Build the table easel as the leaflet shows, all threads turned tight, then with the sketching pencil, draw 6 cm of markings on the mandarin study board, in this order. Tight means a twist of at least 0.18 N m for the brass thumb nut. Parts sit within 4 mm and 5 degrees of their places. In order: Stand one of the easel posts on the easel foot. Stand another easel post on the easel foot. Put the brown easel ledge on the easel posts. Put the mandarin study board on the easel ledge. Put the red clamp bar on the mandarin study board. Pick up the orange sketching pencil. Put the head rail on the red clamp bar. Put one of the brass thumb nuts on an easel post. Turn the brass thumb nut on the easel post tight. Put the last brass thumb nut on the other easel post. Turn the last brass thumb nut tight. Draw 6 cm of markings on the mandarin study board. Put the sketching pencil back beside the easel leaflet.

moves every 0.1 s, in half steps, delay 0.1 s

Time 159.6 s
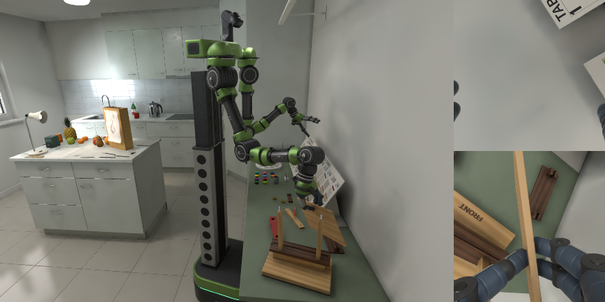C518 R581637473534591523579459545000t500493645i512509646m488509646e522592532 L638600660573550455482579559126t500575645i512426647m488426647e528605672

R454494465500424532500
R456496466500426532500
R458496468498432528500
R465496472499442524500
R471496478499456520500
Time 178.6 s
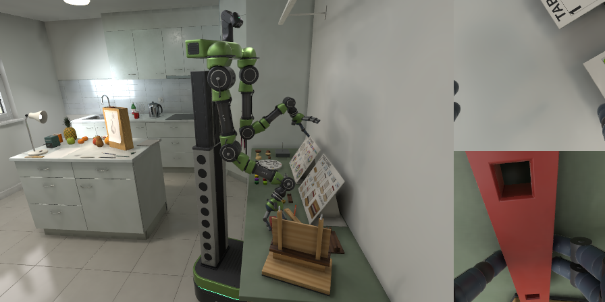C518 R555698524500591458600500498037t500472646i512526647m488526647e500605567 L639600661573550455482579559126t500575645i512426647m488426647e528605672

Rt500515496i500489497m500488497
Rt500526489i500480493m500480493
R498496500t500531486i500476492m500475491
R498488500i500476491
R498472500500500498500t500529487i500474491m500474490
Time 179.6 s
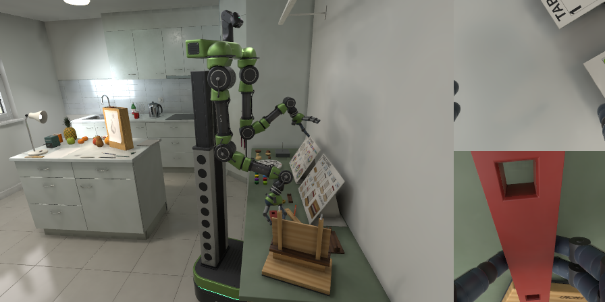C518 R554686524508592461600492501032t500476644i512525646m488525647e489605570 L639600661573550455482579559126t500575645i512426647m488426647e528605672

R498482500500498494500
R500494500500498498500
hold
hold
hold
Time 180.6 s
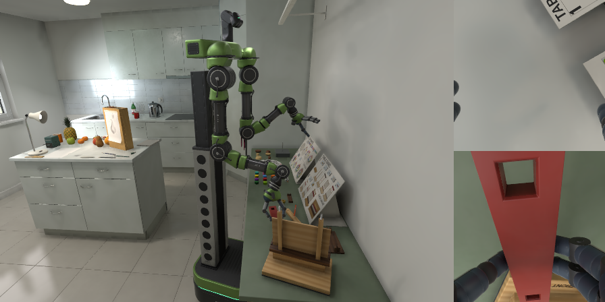C518 R554683524511592462599489503032t500476644i512525646m488525647e487605571 L638600661573550455482579559126t500575645i512426647m488426647e528605672

hold
hold
hold
hold
hold
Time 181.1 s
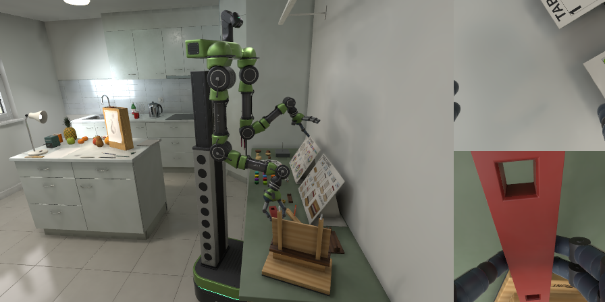C518 R555683524511592462599489503032t500476644i512525646m488525647e487605571 L639600661573550455482579559126t500575645i512426647m488426647e528605672

hold
hold
hold
hold
hold
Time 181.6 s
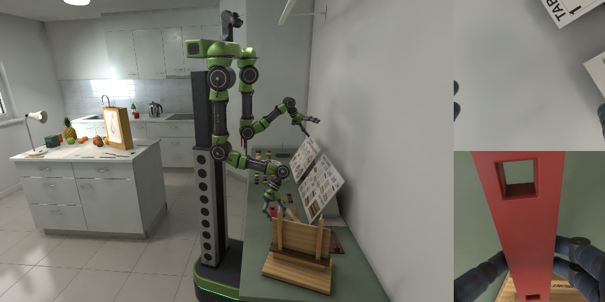C518 R555683524511592462599489503032t500476644i512525646m488525647e487605571 L639600661573550455482579559126t500575645i512426647m488426647e528605672

hold
hold
hold
R498490492500496500500
R501478482500492498500
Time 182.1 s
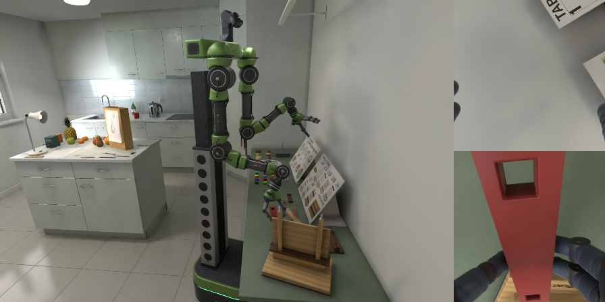C518 R555683524511592462599489503032t500476644i512525646m488525647e486605571 L639600661573550455482579559126t500575645i512426647m488426647e528605672

R500460466500484498500
R501442450500476496500
R502420434498468496500t500528488i500474490
R502404420498460496500
R503394410498456496500
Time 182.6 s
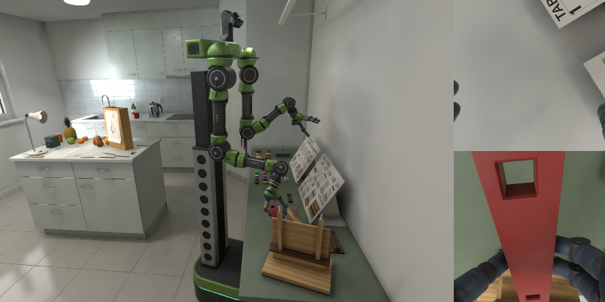C518 R555672515519591464597487518032t500476644i512525646m488525647e484605573 L639600661573550455482579559126t500575645i512426647m488426647e528605672

R501388406498454496500
R501386404496454496500
R501386404496452496500
R501386406496452498500
R501384404498450498500
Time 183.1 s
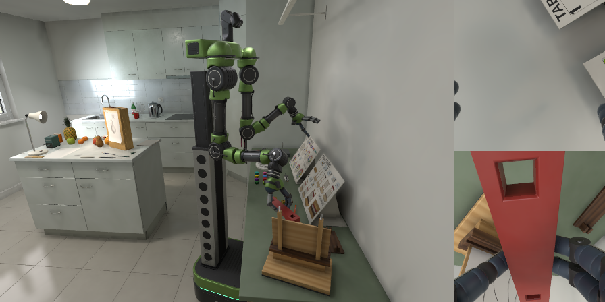C518 R557652498532591472587484546032t500476644i512525646m488525647e486605573 L639600660573550455482579559126t500575645i512426647m488426647e528605672

R499386404498450498500
R497386402500450496500
R495390402502450496500
R493394401502450494500
R493404409502454494500
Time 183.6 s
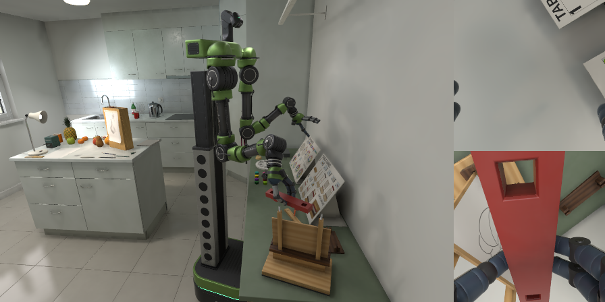C518 R557629478542590486565481574032t500476644i512525646m488525647e496605563 L639600660573550455482579559126t500575645i512426647m488426647e528605672

R492420421500460496500
R491438441500468496500
R492458460500478498500
R493474478500488498500
hold
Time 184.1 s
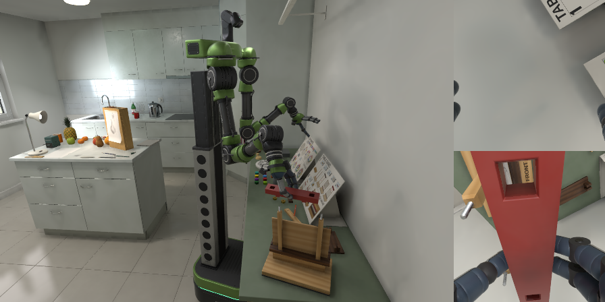C518 R556613463546589500542478588032t500476644i512525646m488525647e503601546 L638600660573550455482579559126t500575645i512426647m488426647e528605672

R498494500
hold
hold
Rt500528489m500473489
hold
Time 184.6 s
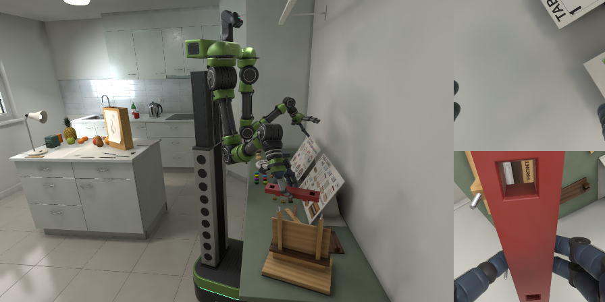C518 R556612461547588501540478589032t500476644i512525646m488525647e504601544 L638600660573550455482579559126t500575645i512426647m488426647e528605672

R498498504
hold
hold
hold
hold
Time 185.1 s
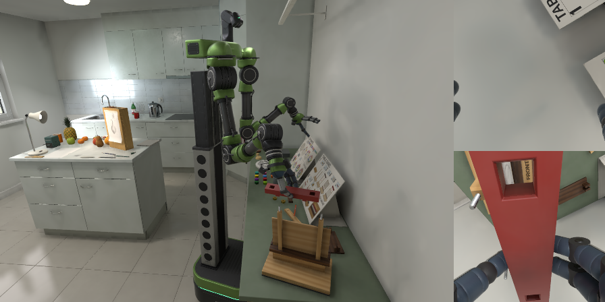C518 R556612461547588500540478589032t500475645i512525646m488525646e504601544 L638600660573550455482579559126t500575645i512426647m488426647e528605672

hold
hold
hold
hold
R500500494502498500500
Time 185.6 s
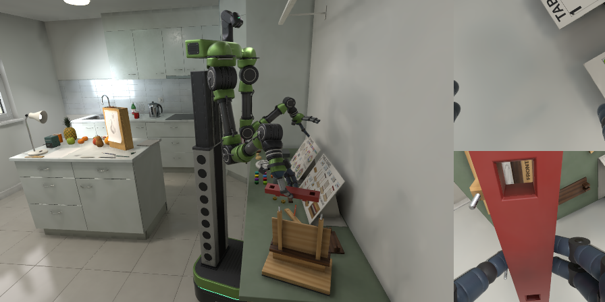C518 R556612461547588500540478589032t500475645i512525646m488525646e504601544 L638600660573550455482579559126t500575645i512426647m488426647e528605672

R503502486
R508506468
R511510455502498498500
R513516445504498498500
R515516443504498498500
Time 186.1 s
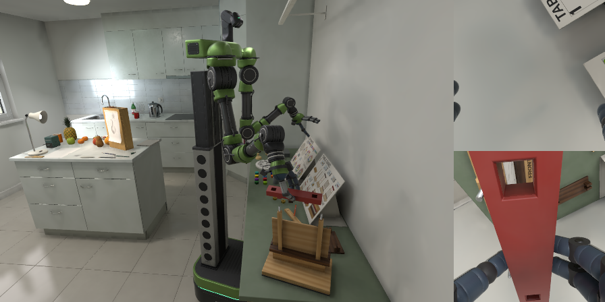C518 R558613457547588502539477589032t500475645i512525646m488525646e505600541 L638600660573550455482579559126t500575645i512426647m488426647e528605672

R513520453
R510522464502498500500
R507528482
R504530496
R504534506
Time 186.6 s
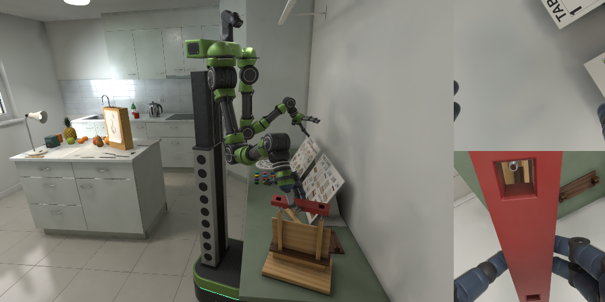C518 R560618448547588506537474589032t500475645i512525646m488525646e507597533 L638600660573550455482579559126t500575645i512426647m488426647e528605672

R501538510
R501540512
R501538512
R501528510
R502520506
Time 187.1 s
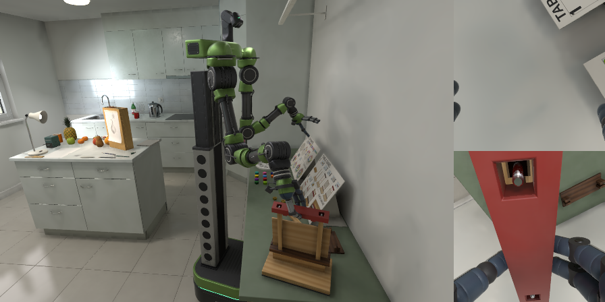C518 R561626449547588505537474589032t500475645i512525646m488525646e506598536 L638600660573550455482579559126t500575645i512426647m488426647e528605672

hold
R500504504
hold
hold
hold
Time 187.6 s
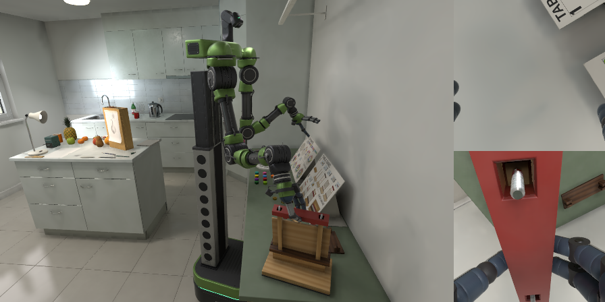C518 R562629449547588505537475589032t500475645i512525646m488525646e506598538 L638600660573550455482579559126t500575645i512426647m488426647e528605672

hold
R498502504
R500510504
R500520508
R501528510
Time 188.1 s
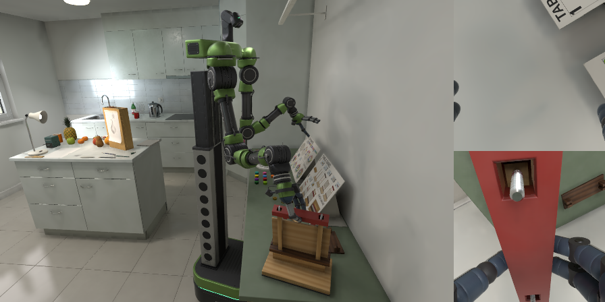C518 R562630450547588505538475589032t500475645i512525646m488525646e506598538 L638600660573550455482579559126t500575645i512426647m488426647e528605672

R501534510
R503534510
R501532510
R502526508
R500520506
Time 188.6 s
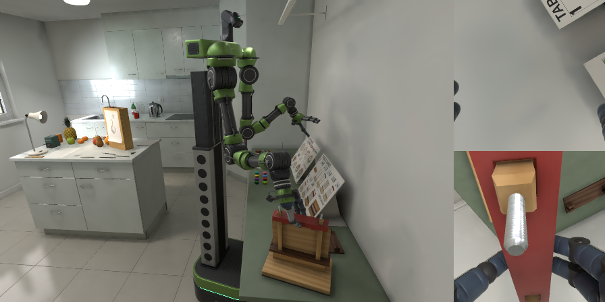C518 R562637451547588505537475589032t500475645i512525646m488525646e505599540 L638600660573550455482579559126t500575645i512426647m488426647e528605672

R500512506
R500506504
hold
hold
hold
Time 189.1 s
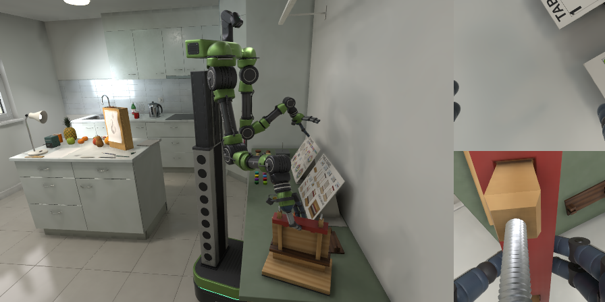C518 R563639452547588505537475589032t500475645i512525646m488525646e505600541 L638600660573550455482579559126t500575645i512426647m488426647e528605672

hold
hold
Rt500523492i500479493m500479493
Rt500509498i500492498m500492498
Rt500499500i500501500m500501500
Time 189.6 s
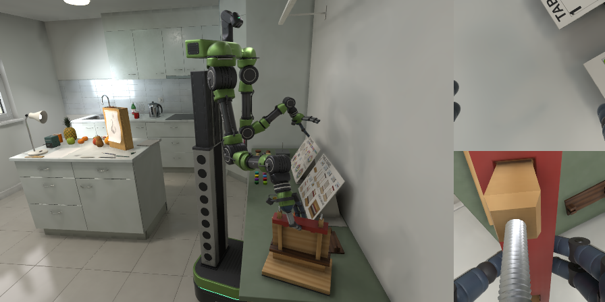C518 R563639452547588505537475589032t500475645i512525646m488525646e505600541 L638600660573550455482579559126t500575645i512426647m488426647e528605672

Rt500498500i500502500m500502500
Rt500497500i500503500m500503500
Rt500497500i500504500m500504500
Rt500492500i500507500m500508500
hold
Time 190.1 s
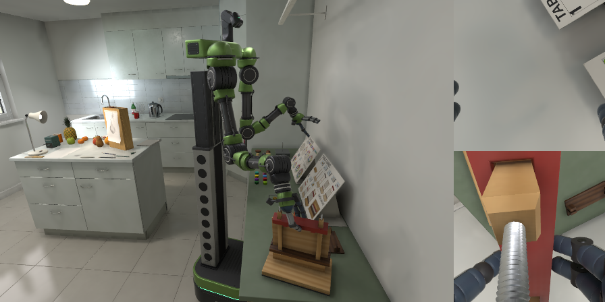C518 R563640452547588505537475589040t500471645i512528646m488528646e505600541 L638600660573550455482579559126t500575645i512426647m488426647e528605672

Rt500495500m500505500
hold
R498496502
R496482498
R496464494
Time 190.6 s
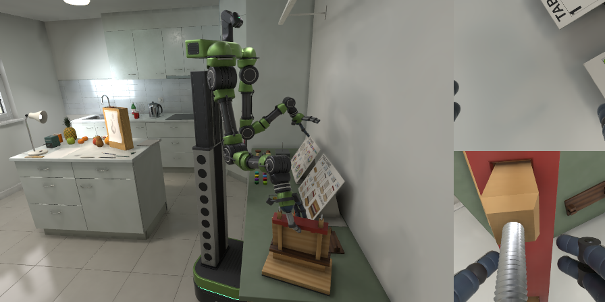C518 R563640452547588505537475589052t500465645i512534646m488534646e505600541 L638600660573550455482579559126t500575645i512426647m488426647e528605672

R493442490
R493430488
R492442492
hold
R498486500
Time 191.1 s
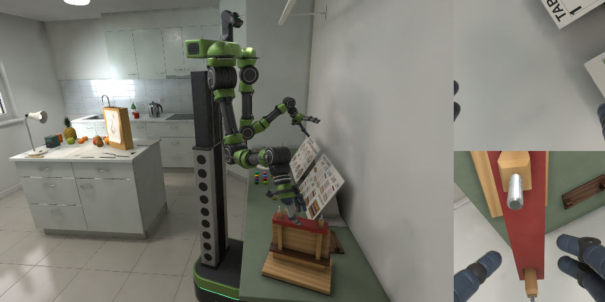C518 R562629449547588505538475589052t500465645i512534646m488534646e506598538 L638600660573550455482579559126t500575645i512426647m488426647e528605672

hold
hold
hold
hold
hold
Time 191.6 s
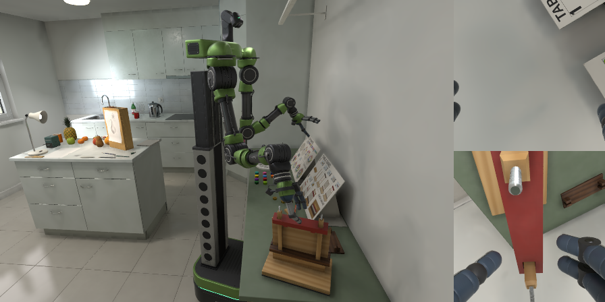C518 R562628449547588505537475589052t500465645i512534646m488534646e506598537 L638600660573550455482579559126t500575645i512426647m488426647e528605672

hold
hold
hold
hold
hold
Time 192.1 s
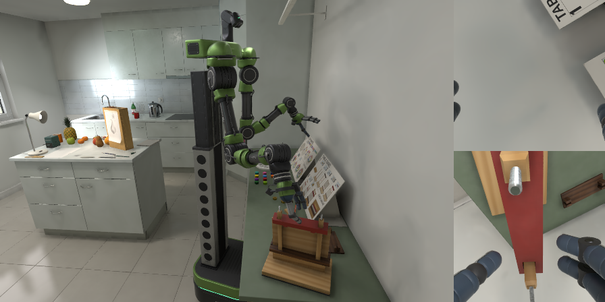C518 R562628449547588505537475589052t500465645i512534646m488534646e506598537 L638600660573550455482579559126t500575645i512426647m488426647e528605672

hold
hold
hold
hold
hold
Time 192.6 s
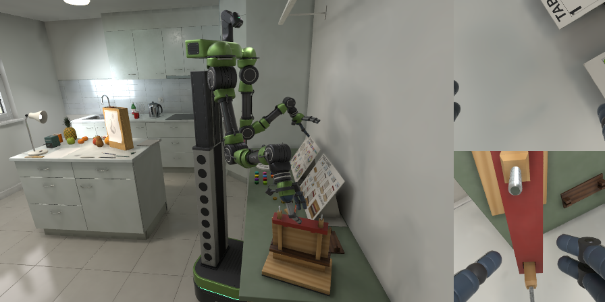C518 R562628449547588505537475589052t500465645i512534646m488534646e506598537 L638600660573550455482579559126t500575645i512426647m488426647e528605672

hold
hold
hold
hold
hold
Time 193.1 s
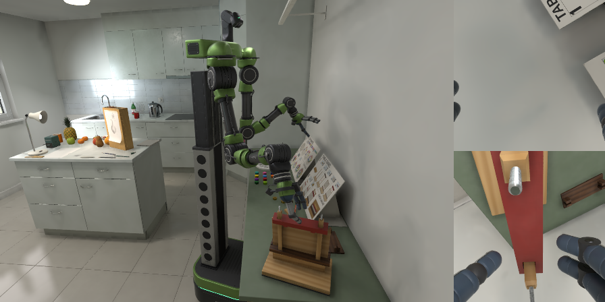C518 R562628449547588505537475589052t500465645i512534646m488534646e506598537 L638600660573550455482579559126t500575645i512426647m488426647e528605672

hold
hold
hold
hold
hold
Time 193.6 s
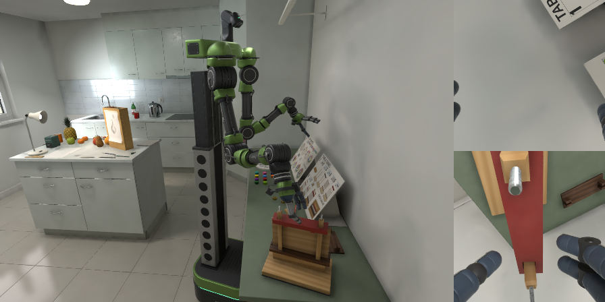C518 R562628449547588505537475589052t500465645i512534646m488534646e506598537 L638600660573550455482579559126t500575645i512426647m488426647e528605672

hold
hold
hold
hold
hold
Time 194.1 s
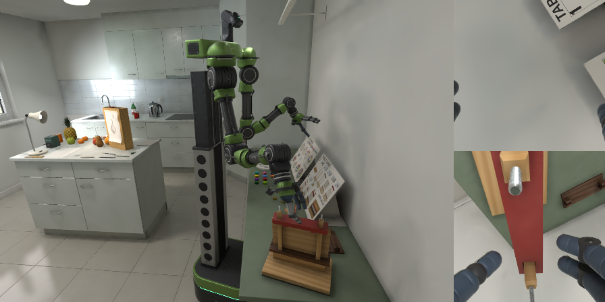C518 R562628449547588505537475589052t500465645i512534646m488534646e506598537 L638600660573550455482579559126t500575645i512426647m488426647e528605672

hold
hold
hold
hold
hold
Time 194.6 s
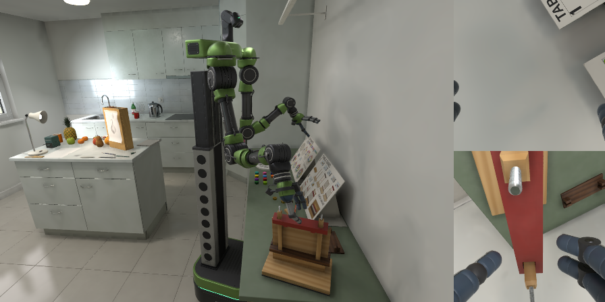C518 R562628449547588505537475589052t500465645i512534646m488534646e506598537 L638600660573550455482579559126t500575645i512426647m488426647e528605672

hold
hold
hold
hold
hold
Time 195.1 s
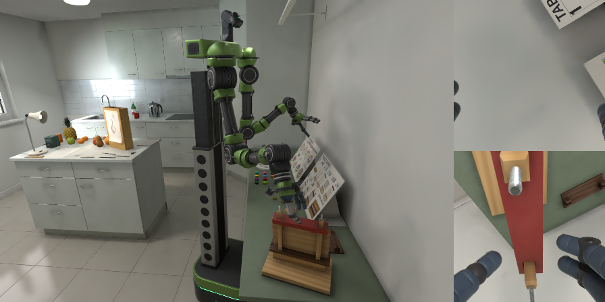C518 R562628449547588505537475589052t500465645i512534646m488534646e506598537 L638600660573550455482579559126t500575645i512426647m488426647e528605672

hold
hold
hold
hold
hold
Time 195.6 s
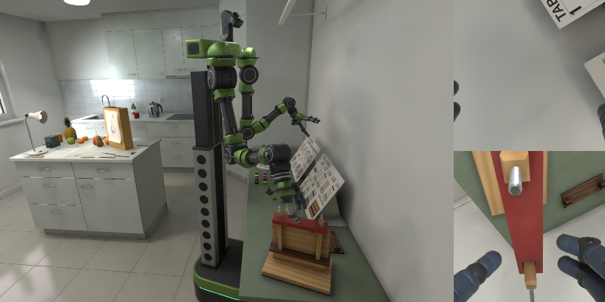C518 R562628449547588505537475589052t500465645i512534646m488534646e506598537 L638600660573550455482579559126t500575645i512426647m488426647e528605672

hold
hold
hold
hold
hold
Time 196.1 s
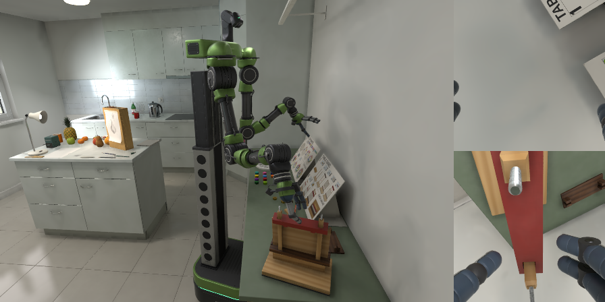C518 R562628449547588505537475589052t500465645i512534646m488534646e506598537 L638600660573550455482579559126t500575645i512426647m488426647e528605672

hold
hold
hold
hold
hold
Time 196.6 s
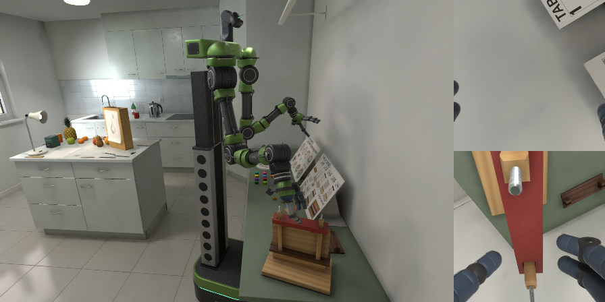C518 R562628449547588505537475589052t500465645i512534646m488534646e506598537 L638600660573550455482579559126t500575645i512426647m488426647e528605672

L498500502t500499500i500501500m500501500
L496504496504504500500t500491500i500509500m500509500
L493512488508508500500t500488500i500512500m500512500
L487524475514514501500t500489500i500511500m500511500
L480534463522520501500t500489500i500511500m500511500
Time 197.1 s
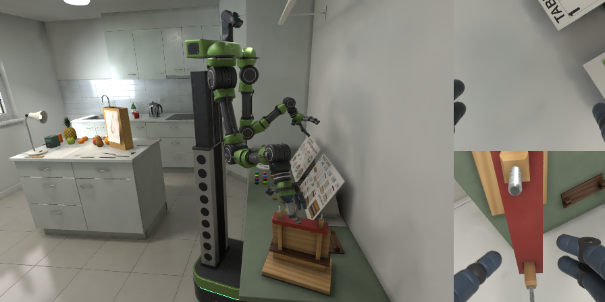C518 R562628449547588505537475589052t500465645i512534646m488534646e506598537 L638601659573551454483578560117t500568646i512434647m488434647e528605672

L473546448530528502500t500489500i500511500m500511500
L467558436536534500500t500489500i500511500m500511500
L462570426542542500500t500489500i500511500m500511500
L459578416546548501500t500489498i500511497m500511497
L455582411548552499500t500489494i500511493m500511493
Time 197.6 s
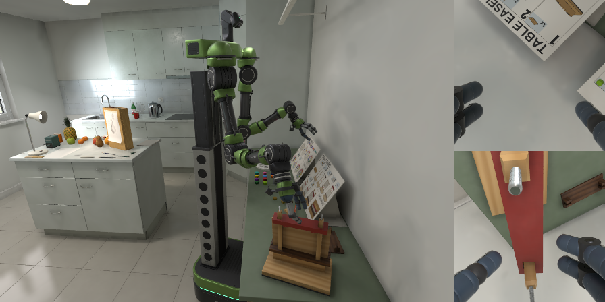C518 R562628449547588505537475589052t500465645i512534646m488534646e506598537 L633611648563562453496563578086t500552646i512449647m488449647e522605673

L453584409548554497500t500488489i500512488m500512488
L451586407546556495500t500487485i500513486m500513486
L451588407544558494500t500489489i500511490m500511490
L451590405542560494500t500489494i500511495m500511495
L451592407538562492500t500490498i500510499m500510499
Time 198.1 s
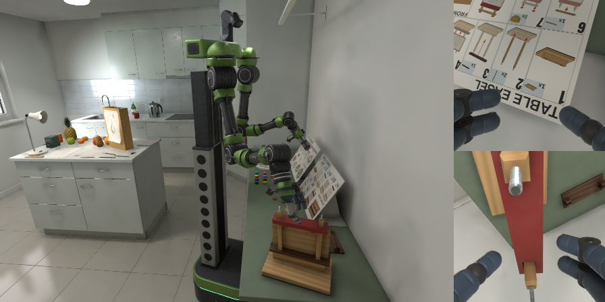C518 R562628449547588505537475589052t500465645i512534646m488534646e506598537 L622631627545578457534530589045t500532631i512470631m488470631e520604680

L451590407535564492500t500488499i500512499m500512499
L451592407533564492500t500496498i500503499m500503499
L451590409528566494500t500490495i500507497m500507497
L453590409526568493500t500498499i500501499m500501499
L453588411524570495500t500491497i500507498m500507498
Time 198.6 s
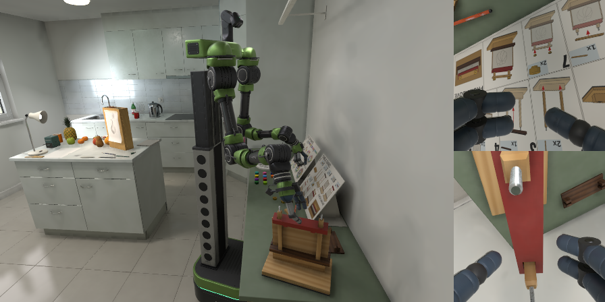C518 R562628449547588505537475589052t500465645i512534646m488534646e506598537 L612651607530587461572506569021t500519627i512481629m488481629e524604680

L453588411524570497500t500500503i500501502m500501502
L453590413522570499500t500496499i500503500m500503500
L455590411522570501500t500503503i500499502m500499502
L457588411522570501500
L457586413522568503500t500503502
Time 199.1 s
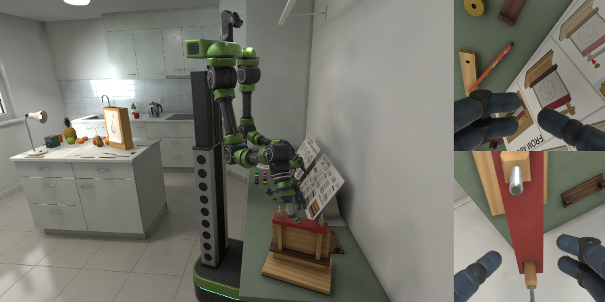C518 R562628449547588505537475589052t500465645i512534646m488534646e506598537 L603668590514593465595496530014t500515628i512484630m488484630e530605675

L458582420520564503500
L462574428518560503500
L467562438516550503500
L473548450512542503500
L480534463510530503500
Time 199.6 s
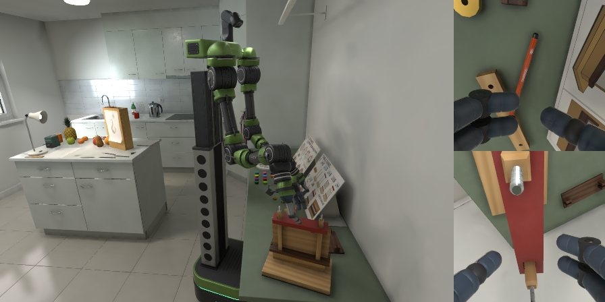C518 R562628449547588505537475589052t500465645i512534646m488534646e506598537 L594685574500597477599497485018t500518630i512483631m488483631e538604661

L485524475506522502500
hold
hold
hold
hold
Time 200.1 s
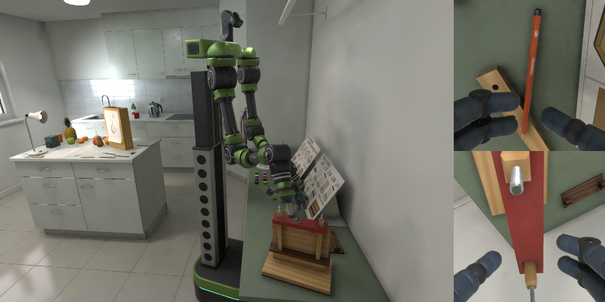C518 R562628449547588505537475589052t500465645i512534646m488534646e506598537 L591690568495598482595499470018t500518630i512483631m488483631e541603655

hold
hold
L500500504
hold
hold
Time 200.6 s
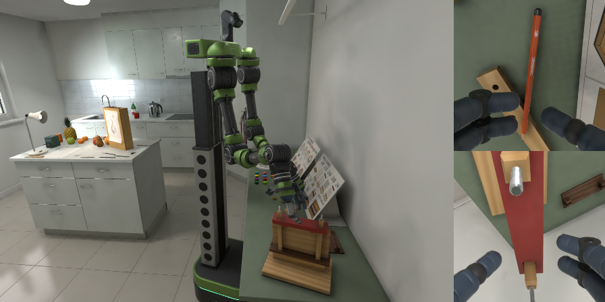C518 R562628449547588505537475589052t500465645i512534646m488534646e506598537 L591691568495598482595499470018t500518630i512483631m488483631e541603655

L500500504
hold
hold
hold
hold
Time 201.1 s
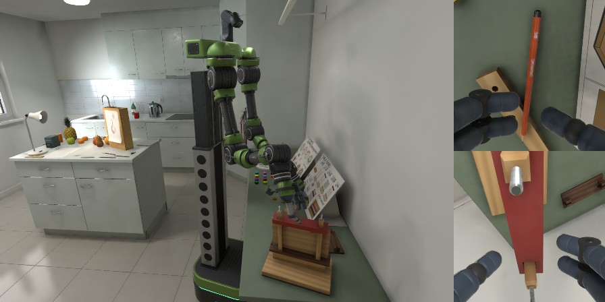C518 R562628449547588505537475589052t500465645i512534646m488534646e506598537 L592691568495598482595499470018t500518630i512483631m488483631e541603655

hold
hold
hold
hold
hold
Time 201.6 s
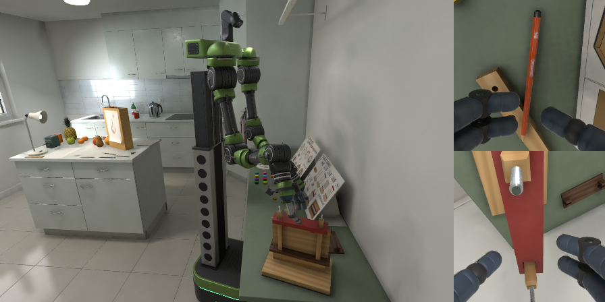C518 R562628449547588505537475589052t500465645i512534646m488534646e506598537 L592691568495598482595499470018t500518630i512483631m488483631e541603655

hold
hold
hold
hold
hold
